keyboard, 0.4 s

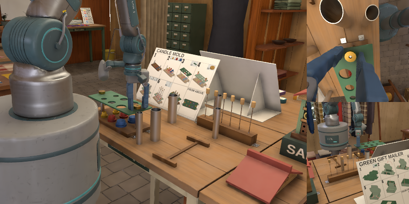R -71 409 1103, 0 100 0, -96 0 -29, 40. Base. Camera 522, 1 33 94, 100 -3 0

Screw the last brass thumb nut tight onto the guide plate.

> d11 s10 q50
